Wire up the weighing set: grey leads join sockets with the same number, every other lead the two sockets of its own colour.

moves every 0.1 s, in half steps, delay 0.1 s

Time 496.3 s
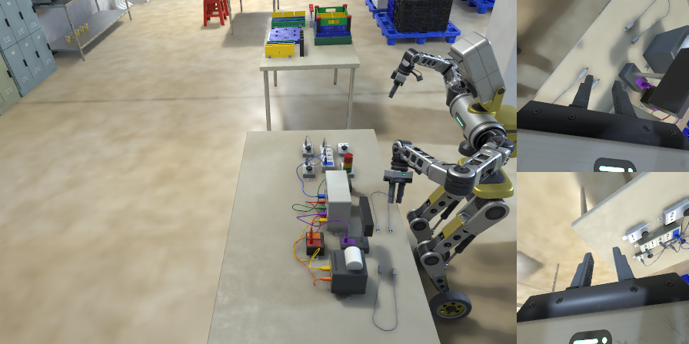C537 R655735705467594503464490407034e734713728 L618767535484585450414463464034e652710496

L468548544472534465500e441478607
L467550542474532464500
L470556532478528465500
L474558521482522471500
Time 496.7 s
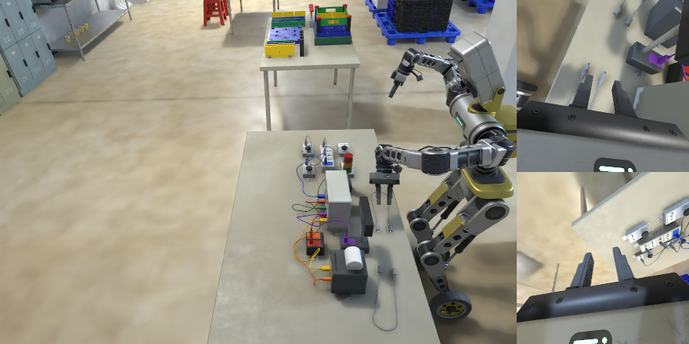C537 R655735705467594503464490407034e734713728 L611777544491575435402484494034e639706518

L484550505487516481500
L493536496493508489500
L498518493
L499506497500502500500
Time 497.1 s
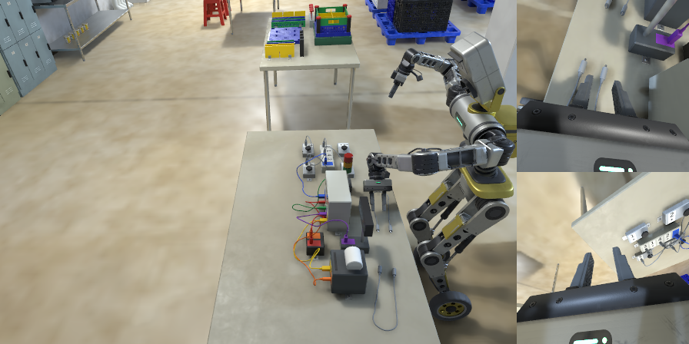C537 R655735705467594503464490407034e734713728 L607787545495569428400500507034e635714528

hold
hold
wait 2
L500498500
L499498502
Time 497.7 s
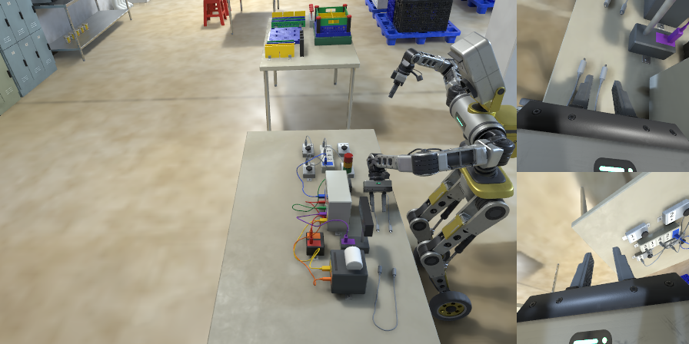C537 R655735705467594503464490407034e734713728 L607788545495569428400500507034e635714528

hold
hold
hold
L497512482500502500500
L494526466500506500500
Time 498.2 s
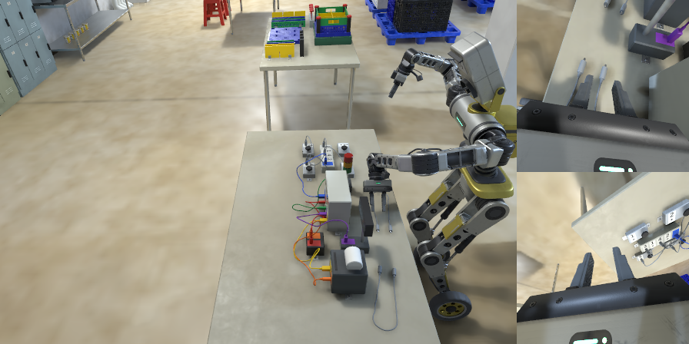C537 R655735705467594503464490407034e734713728 L607788545495569428400500507034e635714528

L493536458500508500500
L494540462502510501500
L496540469
L497536478500504500500
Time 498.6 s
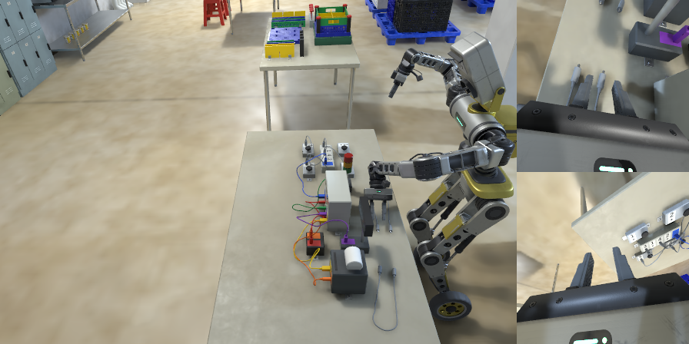C537 R655735705467594503464490407034e734713728 L605795538491570429401500513034e636716523

L496528486e499512504
L498520493e497506508
L500512500
hold
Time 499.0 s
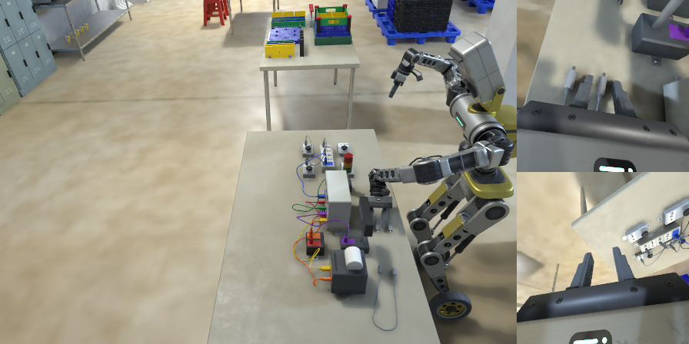C537 R655735705467594503464490407034e734713728 L605801534490569429401500515034e637719522

hold
L500502500500500500466
hold
hold
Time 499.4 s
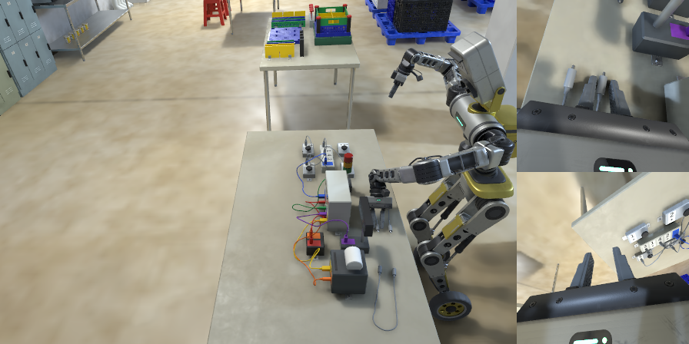C537 R655735705467594503464490407034e734713728 L605801534489569429401500515013e637719523

hold
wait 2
L501480504
L501456511504500501500
L496426526509496509500
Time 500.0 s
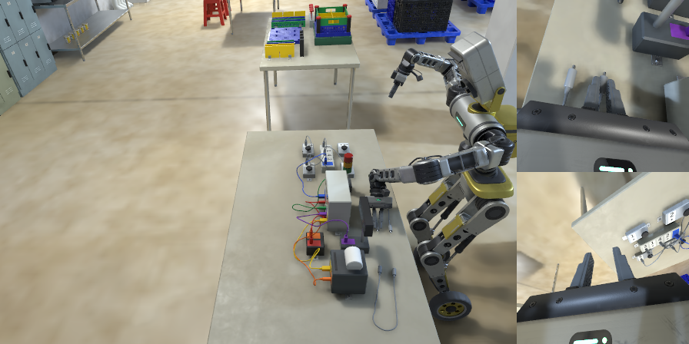C537 R655735705467594503464490407034e734713728 L605800535489569429401500515012e637719522

L495410540518494516500
L494406557526492523500
L493412571534490526500e511450487
L490422581537488527500e508458496
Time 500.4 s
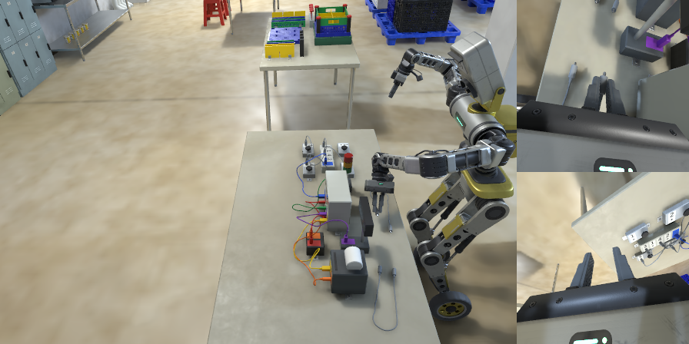C537 R655735705467594503464490407034e734713728 L604783543483576438401487510012e639709518

L489432591539488528500e505468504
L489446597542486527500e501480511
L489456604545484523500e497488516
L489468608547484522500
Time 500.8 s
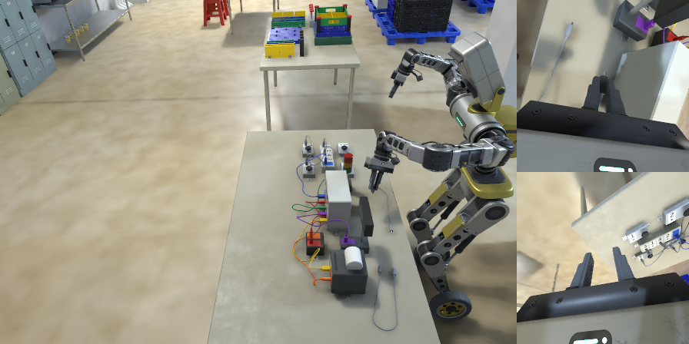C537 R655735705467594503464490407034e734713728 L602768562471587459406466494012e640701518

L487476609548484520500
L488484612549484518500
L488490612552482515500
L490496613553482513500e489520528
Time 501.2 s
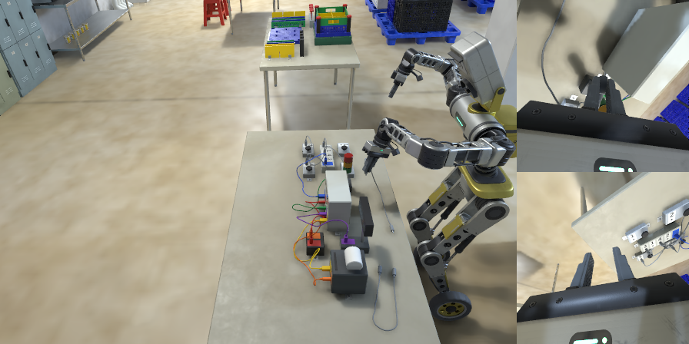C537 R655735705467594503464490407034e734713728 L599762586461591487414459469012e638702524

L489498614551484511500e488520536
L489502616550486508500
L489506616551486504500
L489514616550486502500
